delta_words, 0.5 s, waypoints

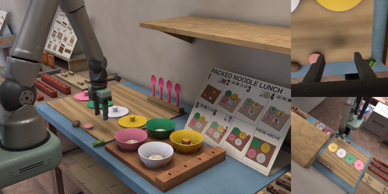R -195 561 1259, 0 100 0, 62 0 -78, 56. Base. Camera 650, -1 36 93, 100 2 0

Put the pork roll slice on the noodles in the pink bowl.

R left 65 down 31 away 33 tipaway 0 B500500500
